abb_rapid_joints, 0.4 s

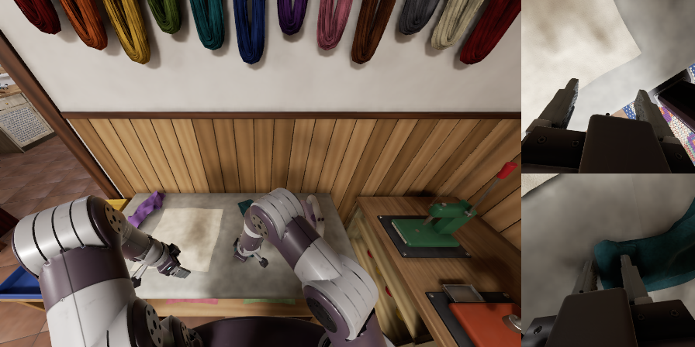R joints -39 36 23 105 25 -9 -51, 425 83 882, 34 21 -92, 87 -45 22, 36. L joints 35 -3 49 111 40 23 -117, 336 305 949, 19 -17 -97, -70 -71 -1, 80. Torso joints 738. Base. Camera 49 2 1628, 77 0 -63, 0 -100 0
T_ROB_R: MoveAbsJ [-39.5,35.9,23.5,104.8,24.8,-8.8,-50.8], vmax, fine, tool0;
T_ROB_R: g_MoveTo 36.0;
T_ROB_L: MoveAbsJ [35.2,-2.7,49.1,111.4,40.3,23.4,-117.1], vmax, fine, tool0;
T_ROB_L: g_MoveTo 80.0;
Set_torso [738.1];
Set_base [0.0,0.0,0.0];

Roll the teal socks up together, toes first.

T_ROB_R: MoveAbsJ [-41.3,39.9,17.3,109.1,36.0,-14.3,-61.5], vmax, fine, tool0;
T_ROB_R: g_MoveTo 29.7;
T_ROB_L: MoveAbsJ [35.1,-2.7,49.0,111.4,40.2,23.4,-117.0], vmax, fine, tool0;
Set_base [-0.1,0.0,0.0];
